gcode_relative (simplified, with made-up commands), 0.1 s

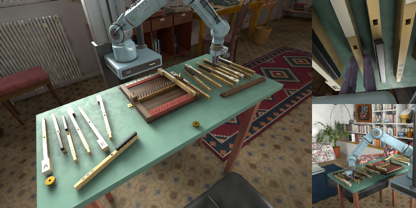R 476 401 21, 0 0 -100, -2 -100 0, 12. Base. Camera 1089 -361 479, -68 37 -63, 53 85 -8

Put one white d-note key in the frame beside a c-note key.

G91 G1 X0.0 Y0.0 Z6.0 A0.0 B0.0 C0.0 S0.0
